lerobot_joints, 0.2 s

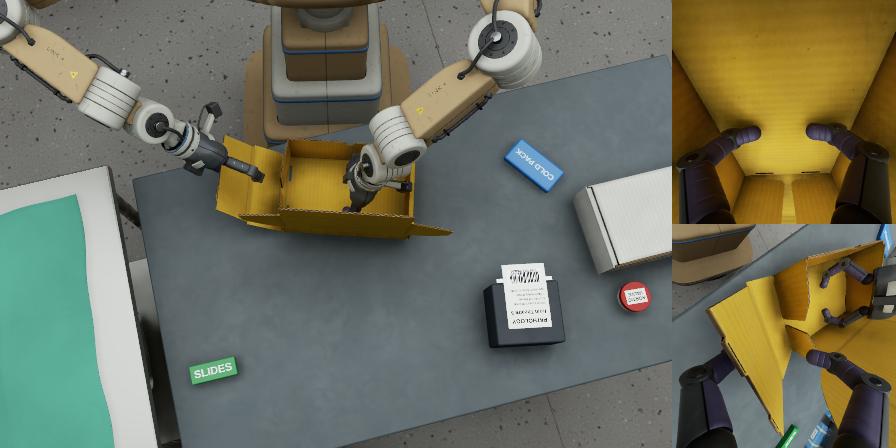R joints 82 49 -95 110 -45 1 80, 403 -150 86, 16 58 -80, 35 72 60, 46, tips 0 -32 132, 0 31 130. L joints 89 1 -118 70 -49 14 -22, 420 31 2, -3 -26 -97, 100 -10 0, 46, tips 0 31 130, 0 -32 130. Torso joints 513. Base. Camera 789 1 1280, -24 1 -97, 3 100 0
{"right_j1.pos": 81.5, "right_j2.pos": 49.3, "right_j3.pos": -95.1, "right_j4.pos": 109.6, "right_j5.pos": -44.8, "right_j6.pos": 0.5, "right_j7.pos": 80.5, "right_grip.pos": 37, "right_thumb_x.pos": 0.0, "right_thumb_y.pos": -31.8, "right_thumb_z.pos": 131.6, "right_index_x.pos": 0.0, "right_index_y.pos": 31.2, "right_index_z.pos": 130.5, "left_j1.pos": 89.0, "left_j2.pos": 1.2, "left_j3.pos": -117.7, "left_j4.pos": 69.6, "left_j5.pos": -49.0, "left_j6.pos": 13.7, "left_j7.pos": -22.3, "left_grip.pos": 37, "left_thumb_x.pos": 0.0, "left_thumb_y.pos": 31.1, "left_thumb_z.pos": 129.9, "left_index_x.pos": 0.0, "left_index_y.pos": -31.9, "left_index_z.pos": 130.2, "t1.pos": 513.5, "forward.pos": 0.0, "left.pos": 0.0, "turn_left.pos": 0.0}

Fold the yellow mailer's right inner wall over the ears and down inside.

{"right_j1.pos": 81.5, "right_j2.pos": 46.7, "right_j3.pos": -95.2, "right_j4.pos": 109.6, "right_j5.pos": -44.0, "right_j6.pos": -0.5, "right_j7.pos": 75.5, "right_grip.pos": 37, "right_thumb_x.pos": 0.0, "right_thumb_y.pos": -31.2, "right_thumb_z.pos": 131.7, "right_index_x.pos": 0.0, "right_index_y.pos": 31.4, "right_index_z.pos": 130.5, "left_j1.pos": 88.0, "left_j2.pos": 1.1, "left_j3.pos": -118.2, "left_j4.pos": 69.3, "left_j5.pos": -48.2, "left_j6.pos": 12.9, "left_j7.pos": -22.6, "left_grip.pos": 40, "left_thumb_x.pos": 0.0, "left_thumb_y.pos": 31.8, "left_thumb_z.pos": 131.8, "left_index_x.pos": 0.0, "left_index_y.pos": -34.2, "left_index_z.pos": 134.4, "t1.pos": 513.0, "forward.pos": 0.0, "left.pos": -0.2, "turn_left.pos": 0.0}
